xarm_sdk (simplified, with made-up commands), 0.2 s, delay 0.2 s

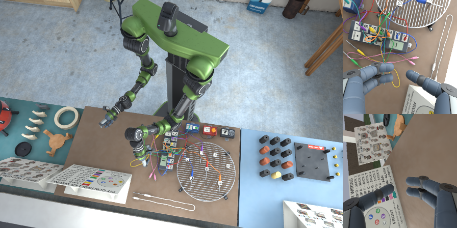R 551 -199 978, 81 -15 -57, -58 -7 -81, 22, tips 0 -20 129, 12 20 131, -12 19 131. L 522 210 1063, -16 24 -96, 80 60 1, 22, tips 0 20 130, 12 -19 131, -12 -19 130. Base. Camera 676 509 2389, -32 -25 -91, -61 79 0
right.set_servo_cartesian([550.6, -198.6, 978.0, -125.2, -8.6, -94.7])
right.set_gripper_position(147)
right.move_thumb(0.0, -19.6, 129.2)
right.move_index(11.5, 19.7, 130.9)
right.move_middle(-11.5, 19.0, 131.0)
left.set_servo_cartesian([522.4, 209.9, 1063.4, 179.2, -17.1, 127.0])
left.set_gripper_position(151)
left.move_thumb(0.0, 20.1, 129.5)
left.move_index(11.5, -19.4, 130.5)
left.move_middle(-11.5, -19.5, 130.4)
base.move(0.0, 0.0, 0.0)

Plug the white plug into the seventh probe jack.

right.set_servo_cartesian([550.9, -198.6, 977.6, -125.3, -8.5, -94.7])
right.set_gripper_position(149)
right.move_thumb(0.0, -19.7, 129.3)
right.move_index(11.5, 20.7, 130.8)
right.move_middle(-11.5, 19.1, 130.9)
left.set_servo_cartesian([601.3, 236.4, 1007.5, 181.8, -13.8, 122.7])
left.set_gripper_position(152)
left.move_thumb(0.0, 20.1, 129.6)
left.move_index(11.5, -19.1, 130.4)
left.move_middle(-11.5, -20.1, 130.5)
base.move(0.1, -0.1, 0.0)
